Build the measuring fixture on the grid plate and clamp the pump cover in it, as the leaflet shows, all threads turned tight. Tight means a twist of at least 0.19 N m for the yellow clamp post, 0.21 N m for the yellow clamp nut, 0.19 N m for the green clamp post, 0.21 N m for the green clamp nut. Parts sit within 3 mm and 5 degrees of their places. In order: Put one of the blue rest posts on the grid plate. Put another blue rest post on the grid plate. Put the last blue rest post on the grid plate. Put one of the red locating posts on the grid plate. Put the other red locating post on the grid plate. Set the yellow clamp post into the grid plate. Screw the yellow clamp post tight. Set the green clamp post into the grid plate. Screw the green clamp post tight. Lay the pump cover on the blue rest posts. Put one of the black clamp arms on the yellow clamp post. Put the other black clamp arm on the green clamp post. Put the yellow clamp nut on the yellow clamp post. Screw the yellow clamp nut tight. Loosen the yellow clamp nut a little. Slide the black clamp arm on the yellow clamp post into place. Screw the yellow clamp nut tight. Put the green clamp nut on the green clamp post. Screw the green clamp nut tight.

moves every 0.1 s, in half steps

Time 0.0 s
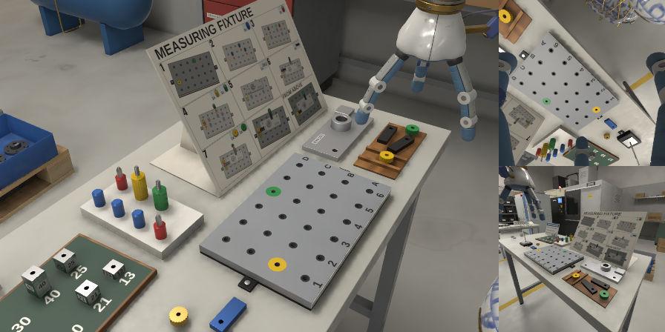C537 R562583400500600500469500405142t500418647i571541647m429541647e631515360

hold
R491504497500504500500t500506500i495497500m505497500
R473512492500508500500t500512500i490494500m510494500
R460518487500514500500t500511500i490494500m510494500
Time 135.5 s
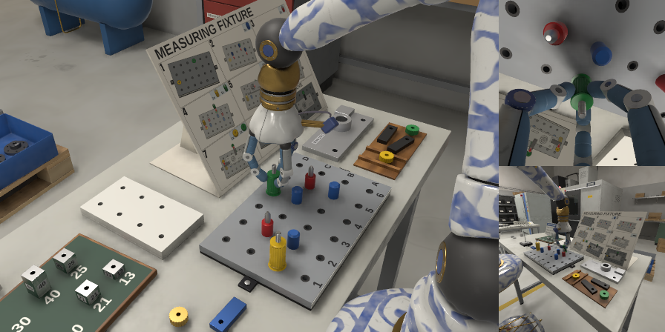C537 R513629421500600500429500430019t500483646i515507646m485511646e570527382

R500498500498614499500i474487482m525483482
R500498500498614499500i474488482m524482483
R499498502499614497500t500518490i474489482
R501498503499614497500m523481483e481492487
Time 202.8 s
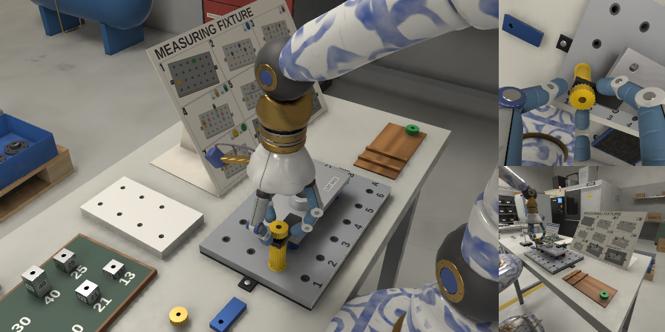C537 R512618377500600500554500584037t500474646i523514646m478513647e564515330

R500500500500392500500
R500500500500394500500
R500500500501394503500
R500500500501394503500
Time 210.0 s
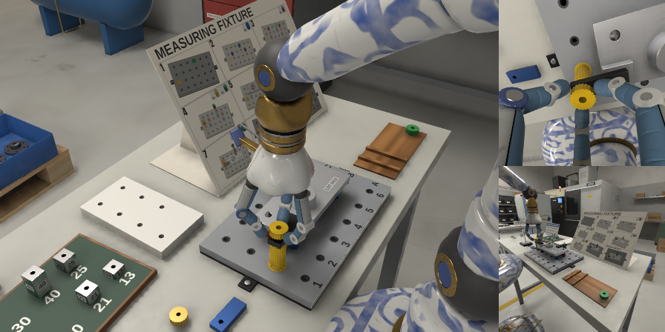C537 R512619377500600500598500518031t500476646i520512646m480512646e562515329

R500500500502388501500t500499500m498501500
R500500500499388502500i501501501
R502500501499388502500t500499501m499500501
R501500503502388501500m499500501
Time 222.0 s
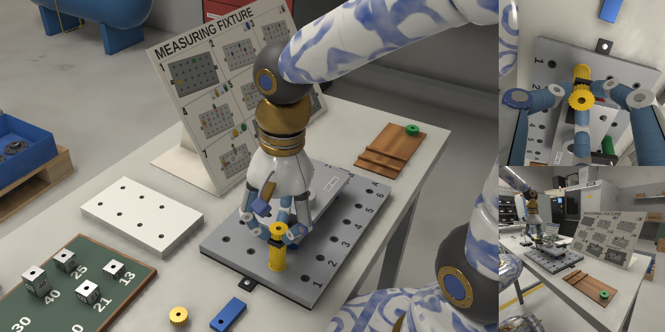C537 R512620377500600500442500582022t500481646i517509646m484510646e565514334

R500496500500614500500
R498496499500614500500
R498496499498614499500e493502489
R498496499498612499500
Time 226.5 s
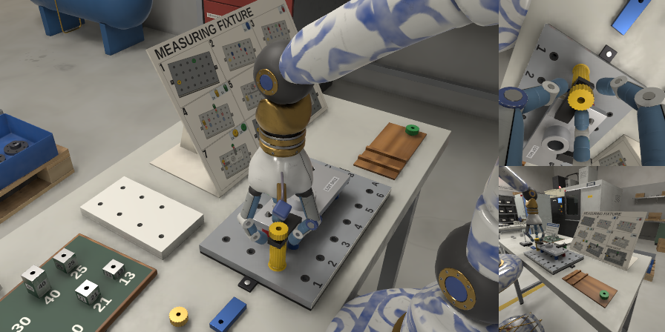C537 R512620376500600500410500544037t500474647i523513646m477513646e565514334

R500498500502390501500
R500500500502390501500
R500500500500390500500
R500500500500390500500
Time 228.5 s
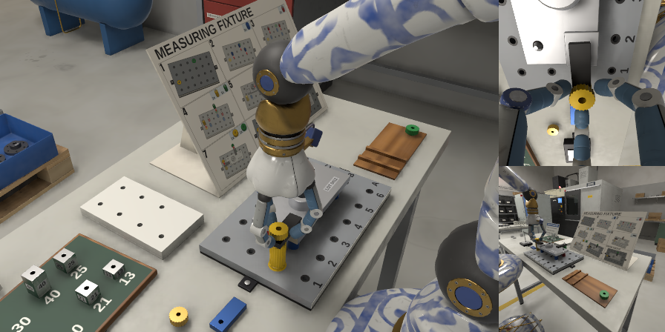C537 R512620377500600500540500408030t500479647i520512646m480512646e567514336

R500500500500554500500t500501500i496498500m504498500
R500500500500574500500i499499500m504498500
R500500500500592500500t500502499m500499500
R500500500500604500500t500511496i490494495m509494496
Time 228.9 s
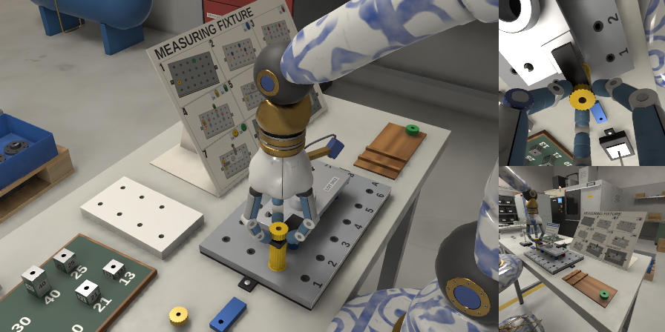C537 R512620377500600500490500401026t500479647i519511647m482511647e567514336

R500500500498610499500t500519491i479489488m518489489
R501498498498610499500t500523488i472485483m525485483
R501498498499610497500i474486483e493500491
R498498499499608497500
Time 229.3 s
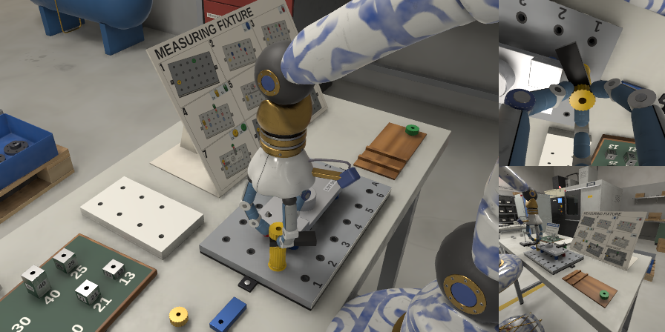C537 R512620377500600500421500438022t500482647i517510646m483509646e566514335

R498498499500610500500i476486484
R498498499500610500500
R498498499500610500500
R498498499498610499500
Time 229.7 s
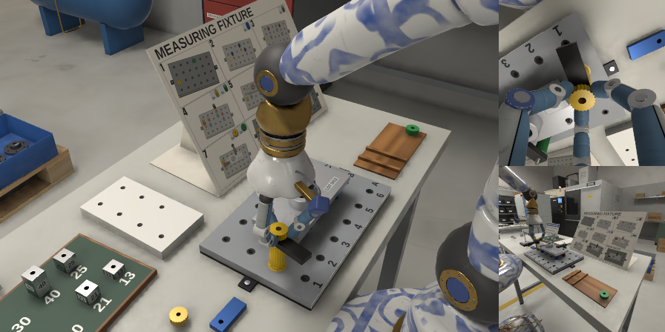C537 R512620377500600500400500504022t500481647i517510646m483509646e565514334

R498498499500610500500
R498498499500610500500
R498498499500608500500
R497498501498606499500
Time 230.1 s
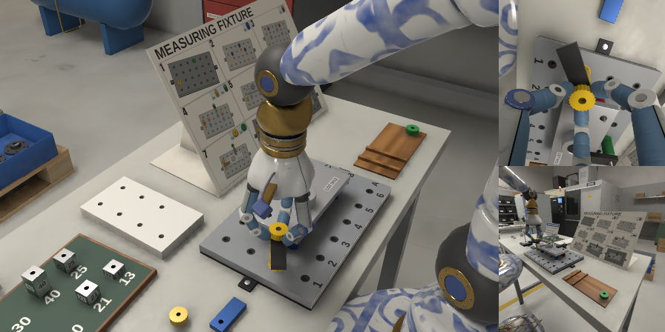C537 R512620376500600500442500581022t500482647i517510646m483509646e565514333

R497496501500588500500
R497496501500568500500
R498498499500556500500
R497498501500554500500
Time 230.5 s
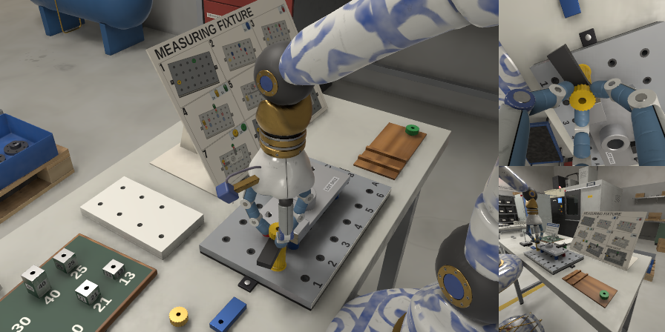C537 R512620376500600500493500600022t500482646i517509646m483510646e564515333

R497496501500554500500
R497496501500554500500e495500490
R497496501500554500500
R497496501500554500500
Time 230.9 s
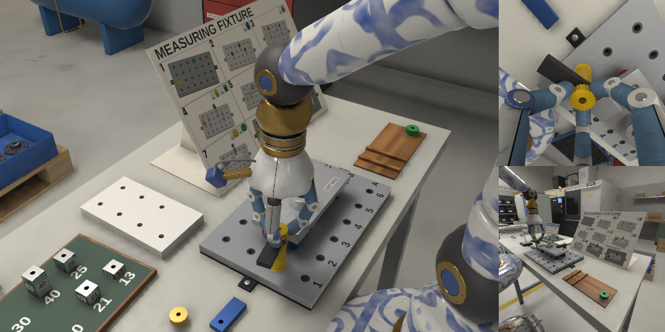C537 R512620376500600500527500596022t500482647i518508646m484511646e563515332

R497496501500554500500i473489484m522483484
R499496502500556500500
R499496502500556500500i472493485m522480484
R499496502500554500500
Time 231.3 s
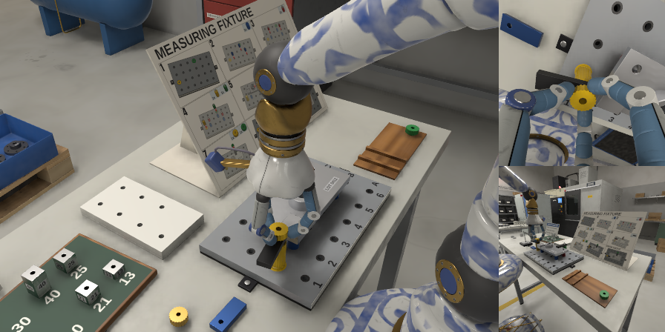C537 R512620376500600499566500575022t500483646i519505646m485513646e563515332

R499496502500554500500i471495485m521479484
R499498502500554500500
R499498502500556500500i470496484m520477483
R502498501501552498500
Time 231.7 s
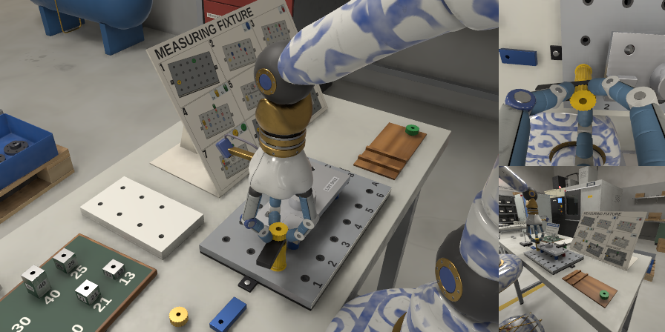C537 R512620376500600499590500543022t500483646i518506646m485513646e563515331

R502498501501540498500
R500498500500528500500i470497484m519476483
R502498501500522500500
R501498498500520500500i471499485m519473483
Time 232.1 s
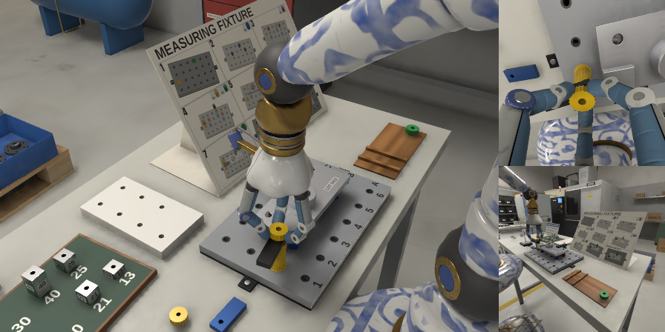C537 R512620377500600500597500523022t500483646i517505645m485514646e563515331

R501498498500518500500
R501498498500518500500i472501486m518471483
R500500500500498500500
Rt501521489i472502486m518470482
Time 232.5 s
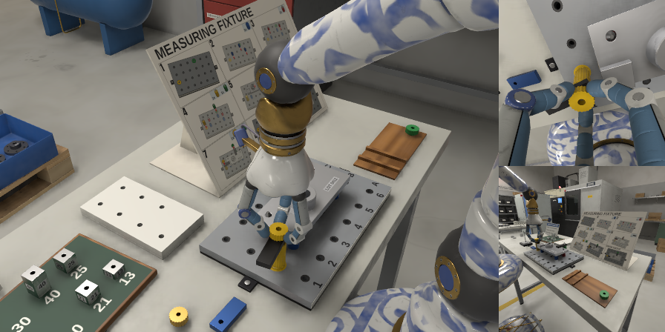C537 R512620377500600500599500514021t500483646i516506645m484515646e562515331

hold
Rt501521489i473501487m518470482
hold
Rt501517491i478499489m516474485
Rt500507497i492499497m506490496
Rt500499500i501500500m500500501
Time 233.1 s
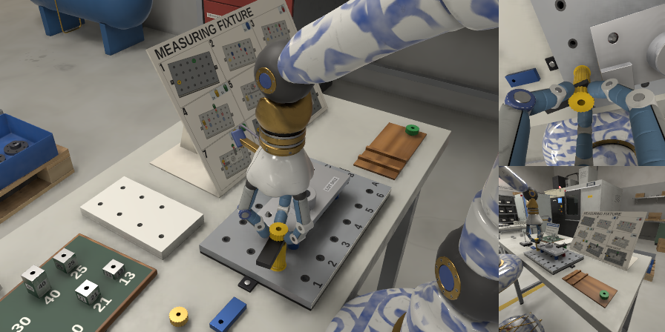C537 R512620377500600500599500516023t500482646i516507645m483515646e562515331

Rt500499500i501501500m499500500
Rt500498500i501502500m498500500
R501500498t500498500i500502500m498500500
Rt500494500i503504500m495501500
Rt500494500i504505500m495500500
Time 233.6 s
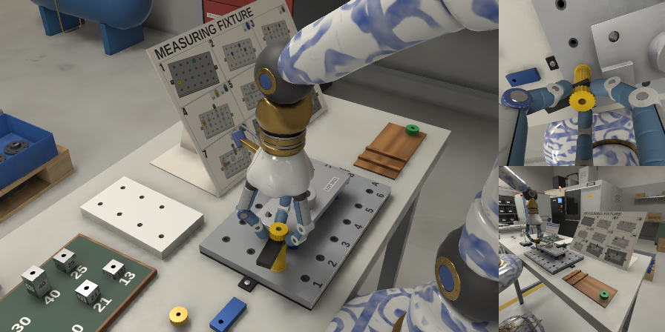C537 R512620377500600500599500516030t500478647i519509646m480516647e563515331

Ri505506501m496499500
Ri503503501m499497500
hold
R500498500500498500500
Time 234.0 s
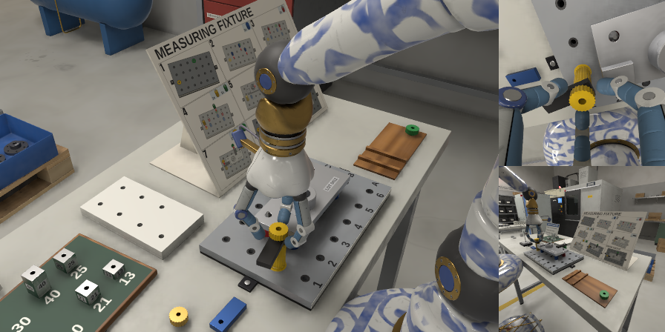C537 R512620377500600500599500516037t500474647i523514647m477514647e563515331

R501494498500494500500
R501492496500492500500
R501494496500492500500
hold
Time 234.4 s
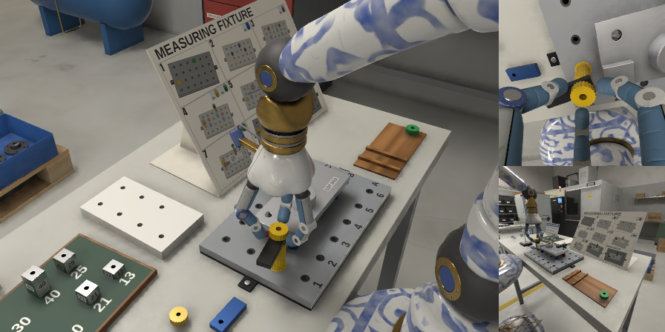C537 R512619376500600500598500521037t500474647i523514647m477513647e563515329

hold
R497498501t500502500i498499500m502498500
Rt500505500i496497500m505497500
R499500502t500505500i496497500
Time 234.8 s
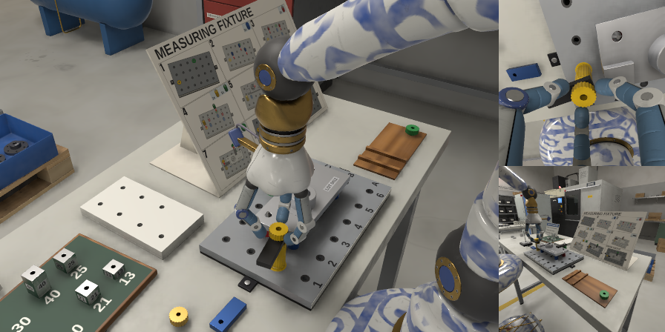C537 R512619376500600500598500522031t500477647i521512647m480512647e563515329

Rt500505500i496497500m505497500
Rt500505500i495498500m505497500
Rt500505500i499500500m501500500
Rt500504498i494497497m506497497
Rt500512494i483490491m518490490
Rt500519489i474485483m527484482
Rt500515492i479488488m523487487
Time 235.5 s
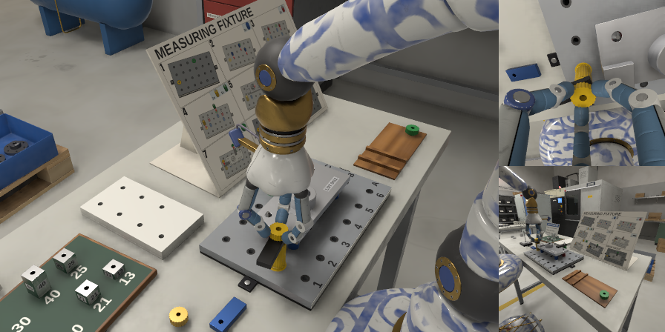C537 R512619376500600500598500521023t500482646i518510646m483509647e563515330

R500498500500498500500m522488487
R500498500500492500500
R500498500500484500500
R500498500500474500500
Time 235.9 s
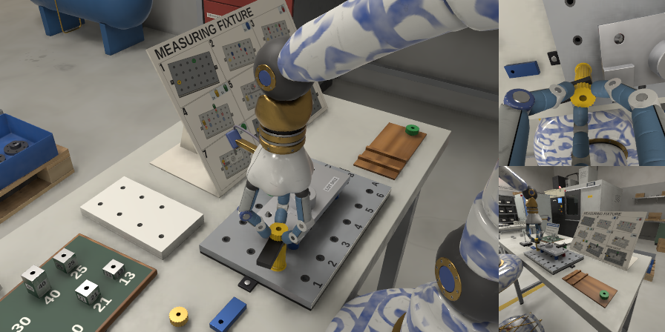C537 R512619376500600500596500527023t500482646i518510646m482508647e563515330

R500498500500462500500t500517491i477487486m526488485
R500498500500450500500t500515493i480488489m524491487
R500498500502436501500i481486488
R499498502502418501500t500515493i481484488m526494487
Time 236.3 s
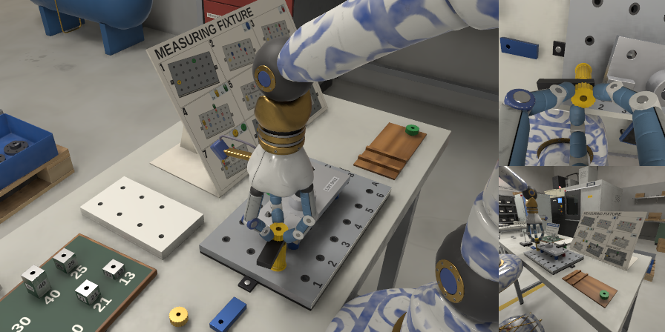C537 R511619376500600500576500565022t500483646i515514646m481503646e563515331

R501498503501402503500t500517491i480480485m530495484
R501500503499394502500t500519490i479477483m533497482
R499498502500394500500t500521488i480473481m534498480
R497498503502394501500i481469481m532501482
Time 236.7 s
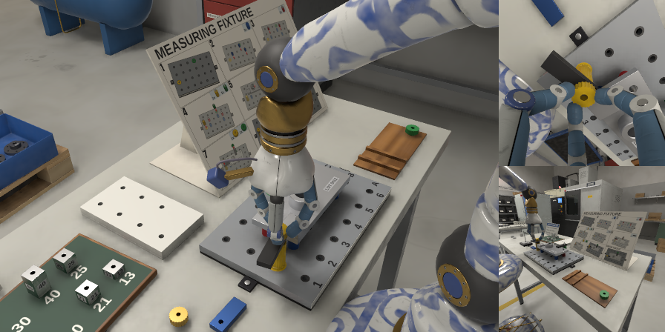C537 R512619376501600500511500599021t500483646i512518645m483500645e565515332

R497498503501394503500i482468481m533503483
R495498502501392503500t499521488i483468481m533504483
R493498502500392500500
R492498499500394500500t499521488i480469480
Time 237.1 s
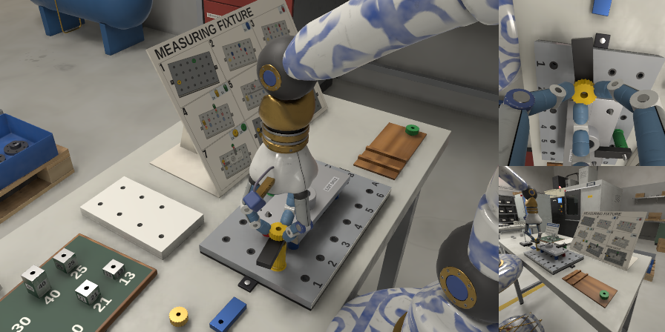C537 R513618377500600500438500578021t500482646i519512646m487508645e565514333

R491500497499398502500
R492500493499414502500i475474480m526494485
R495500492500436500500i468485480m522482483
R495500492500466500500
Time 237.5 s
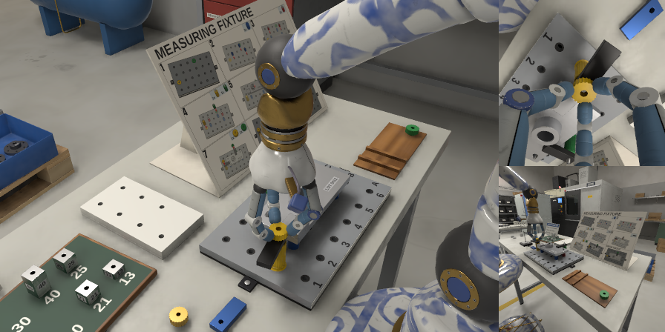C537 R512618378500600500406500533021t500481646i520511647m489509645e566514334

hold
Ri472480481m525488483
Ri475478482m527490482
R498500499500500500500i476477482m528491482
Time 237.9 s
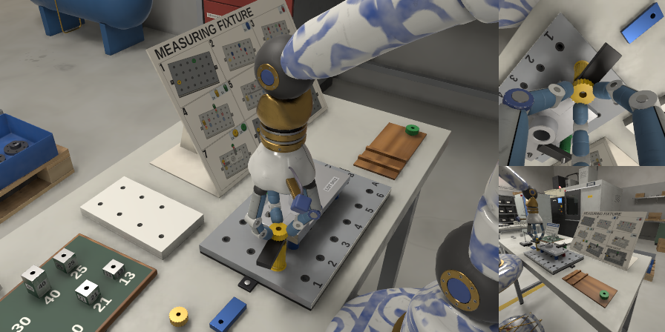C537 R512618377500600500405500531021t500481646i517513646m486506645e566514334

hold
R499500497i475477481m528491482
hold
R500500500500500500500
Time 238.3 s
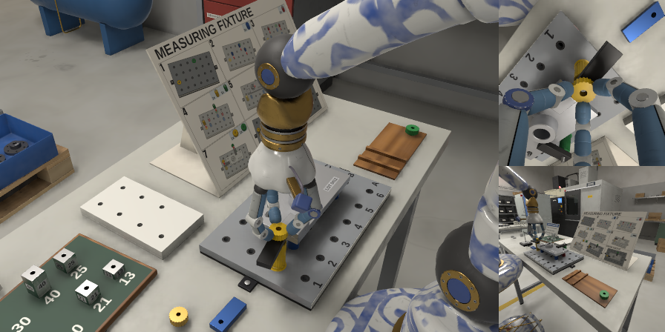C537 R512618378500600501405500530021t500481646i520511647m490508644e566514334

Rt499523488i473477480m526491483
Rt499523488i471478479m521492487
Rt500517491i466486479m518484485
hold
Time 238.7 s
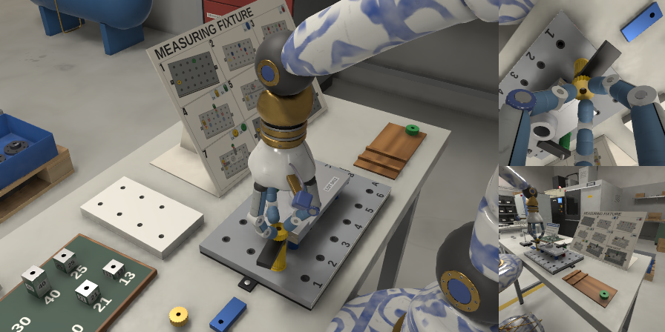C537 R512617378500600501405499530015t500485644i520505645m493509644e566514333

R501508498t500518490i470489482
Ri471488482m519485484
R500508496t500513493i476490487m514488489
R499510491498504499500t500500498i490498495m500496497
R499510491t500490502i503505501m487504502
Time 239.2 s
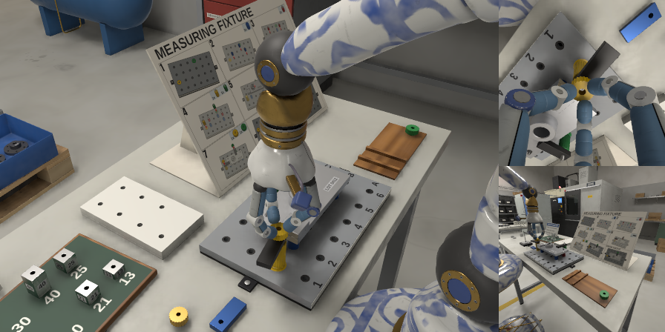C537 R512617377500600500405499531016t500485644i518505645m490509644e566514333

Rt500487503i507508502m484505503
Rt500485504i509510503m484506504
Rt500484505i505507501m491504502
R501506498t500489503i501503500m498501500
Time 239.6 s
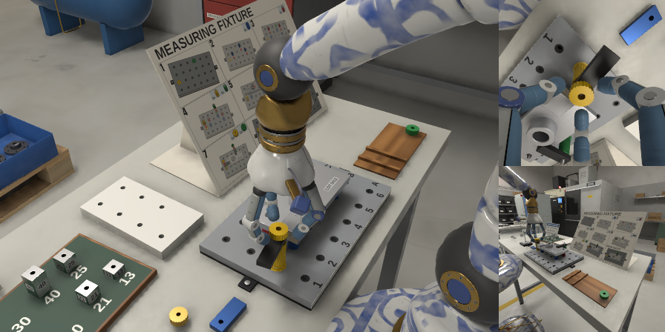C537 R512618377500600500405500531043t500469647i525515647m475514647e566514334

Rt500499500i499500500m501500500
Rt500504499
R500496500
R500482500
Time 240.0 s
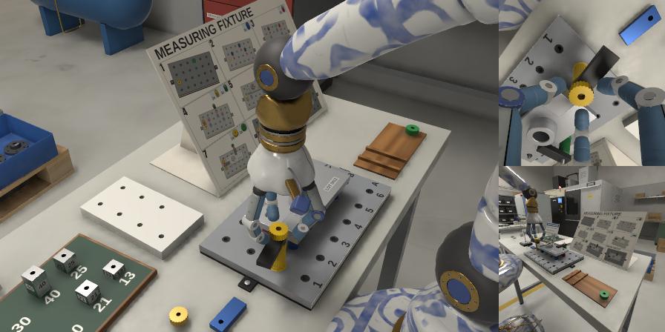C537 R512618377500600500405500532040t500472647i524514647m476514647e566514333

R498464499500502500500
R498462495500524500500
R496470492500550500500
R495480490498566499500
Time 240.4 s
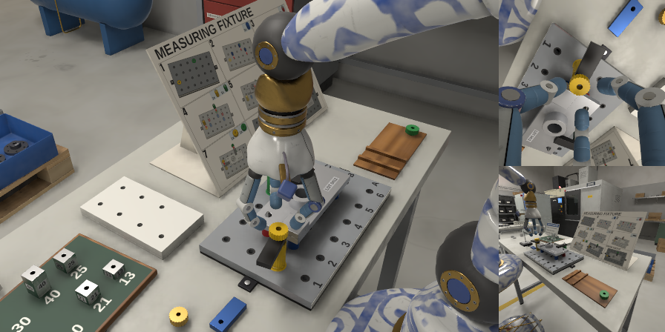C537 R511611375500600500415499553040t500472647i524514647m476514647e568515330

R494488487498570499500
R494492487498570499500
R494496487501570498500
R495498485501570498500
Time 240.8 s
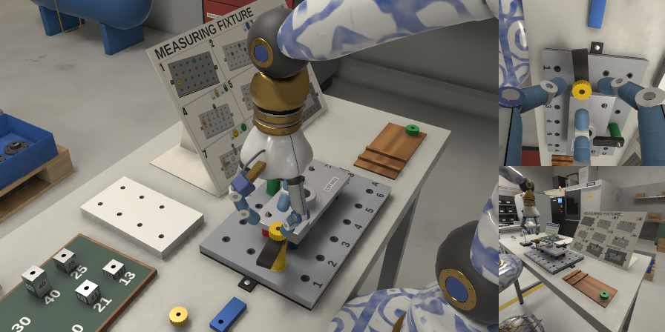C537 R510609373500600501453500588040t500472647i524514647m476514647e568515328

R493498485500570500500
R493500485498570499500
R493502485498570499500e493502485
R493502485500570500500
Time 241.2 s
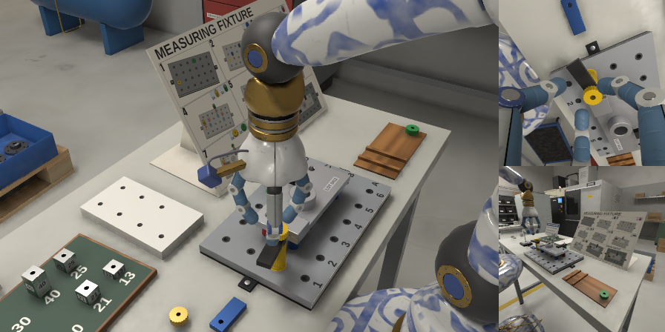C537 R508610369501600500503500600040t500472647i524514647m476514647e568515325

R494504483500568500500
R494514487500556500500
R496524492500542500500
R500520496500524500500
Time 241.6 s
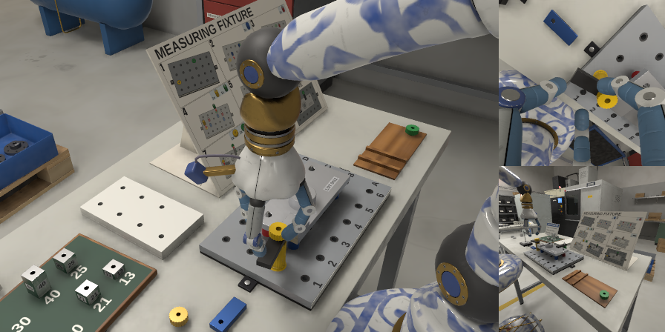C537 R507613367501600501540499592040t500472647i524514647m476514647e566516324

hold
hold
R499520502499500502500
R499542502
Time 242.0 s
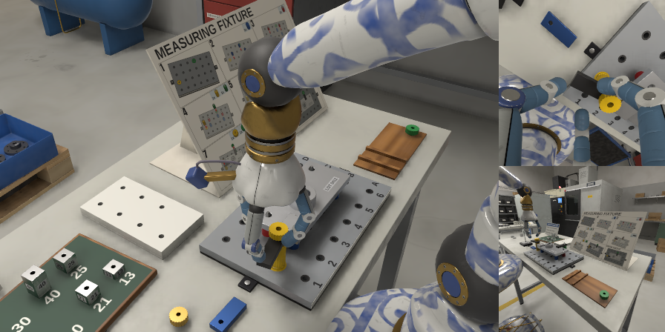C537 R507616367500600500541500591040t500472647i524514647m476514647e566515325

R499544502
R500534500500500500500
R500518500
hold
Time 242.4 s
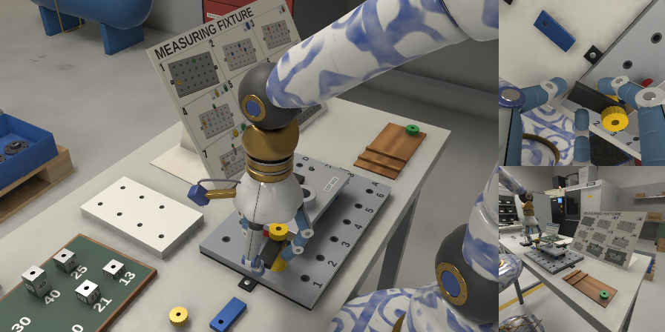C537 R507622367500600500541500591040t500472647i524514647m476514647e563515330

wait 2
Rt500505500i495497500m505497500
R503502499
Rt500505500i495497500m505497500
Rt500505500i495497500m505497500
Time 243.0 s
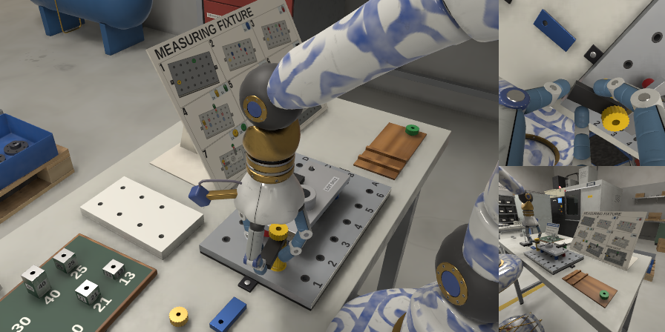C537 R508623367500600500541500591030t500477647i519512647m480511647e563515330

Rt500505500i495497500m505497500
Rt500505500i495497500m505497500
Rt500503499i496497498m504498498
Rt500506497i492495495m508495495
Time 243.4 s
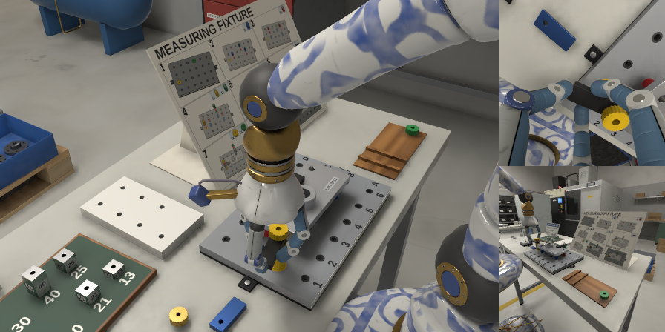C537 R507623367500600500541500591024t500480647i517510648m483510647e564515330

Rt500508496i489494494m511494494
Rt500507496
Rm510495495
Rt500506497
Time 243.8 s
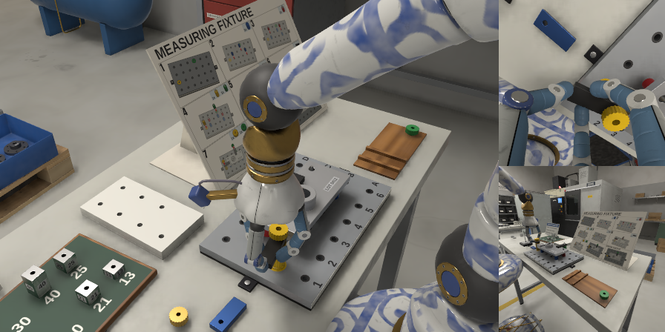C537 R508623367500600500541500591023t500481646i517509647m483509646e563515330

hold
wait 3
R503498499500494500500
R505498498500486500500
R507498498500478500500
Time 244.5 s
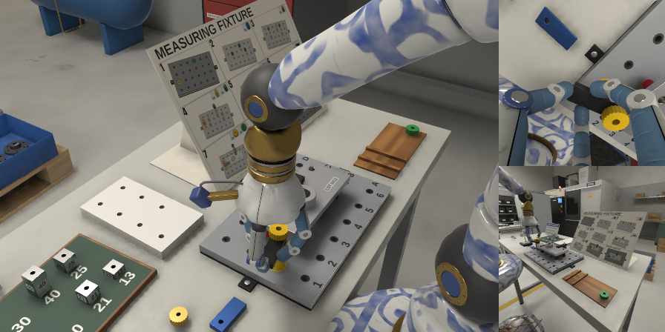C537 R508623367500600500537500593023t500481646i517509647m483509646e564515330

R510498497500472500500
R511498498500468500500
R513498499500464500500
R513498499500462500500
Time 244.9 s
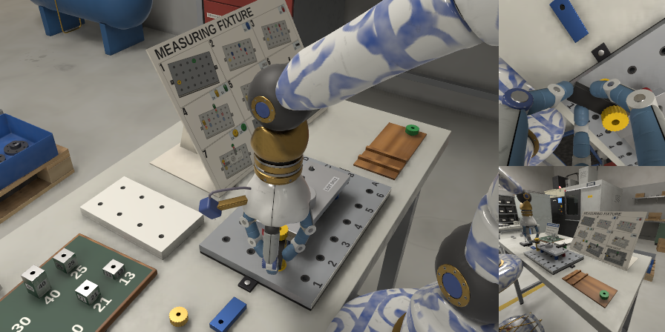C537 R510623366500600500514500599023t500481646i516509647m483509646e565515328

R515498499500462500500
R515498501500462500500
R515498501502462501500
R514498503502462501500
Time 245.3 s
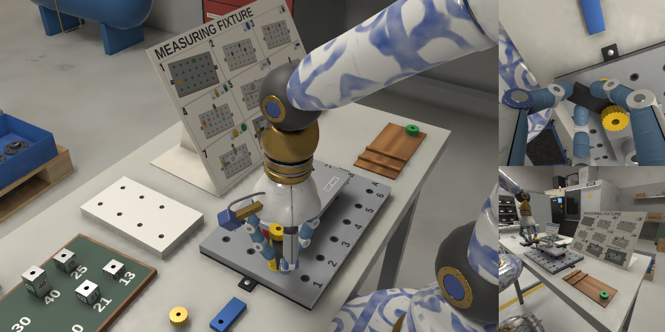C537 R513623366500600500486500599023t500481646i516509647m483509646e567515326

R514498503500462500500
R513498505500462500500
R512498507500462500500
R512498507500462500500
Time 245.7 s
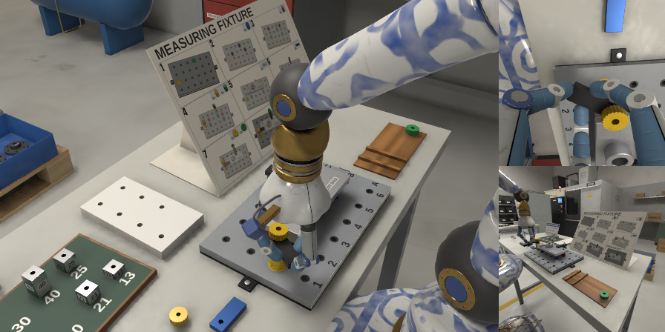C537 R516622367500600500462500593023t500481646i516509647m483509646e569515325

R512498507500462500500
R512498509502462501500i490496495m511496496
R511498510502462501500
R511498510500462500500
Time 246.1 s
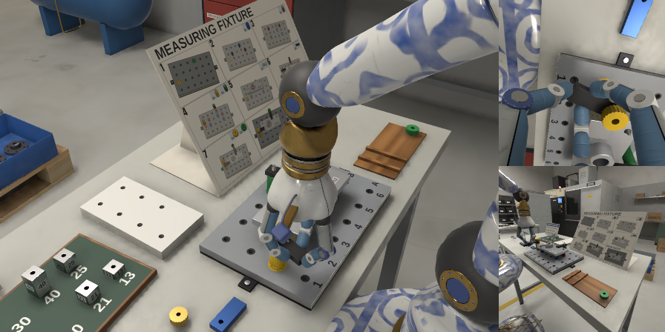C537 R519622368499600500435499576023t500481646i516509647m483509647e571515325

R510498512500464500500
R508498512500462500500
R508498512500462500500
R508498514500462500500
